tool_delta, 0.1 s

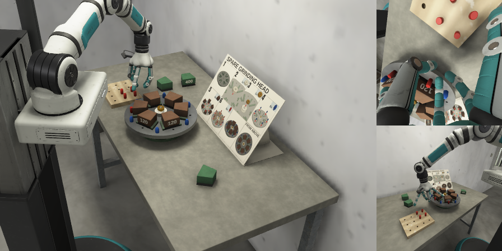R -194 966 1659, -4 97 -24, 99 7 11, 24, tips 0 -20 147, 109 -35 132, 12 16 147, -12 16 146, -109 -36 132. Base. Camera 1082, 1 58 81, 100 -2 0

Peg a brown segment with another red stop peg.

R535483509512501538500t500500500i502499498m500500500r499500500l497499497 B500500500
